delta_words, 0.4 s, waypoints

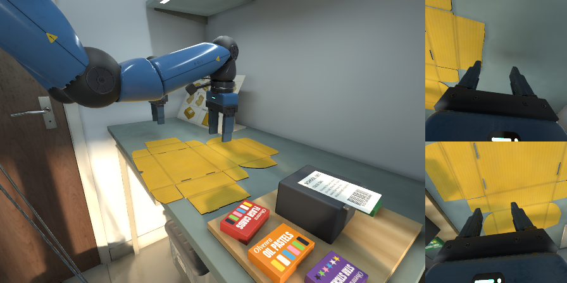R 23 185 583, -3 100 3, -51 -4 86, 63. L -237 217 880, 1 100 -3, -51 3 86, 64. Base. Camera 298, 0 34 94, 100 -1 0

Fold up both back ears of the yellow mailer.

R right 42 down 33 near 46 tipaway 1 close 12 L right 92 down 5 near 45 tipnear 1 tipright 1 close 10 B500500500
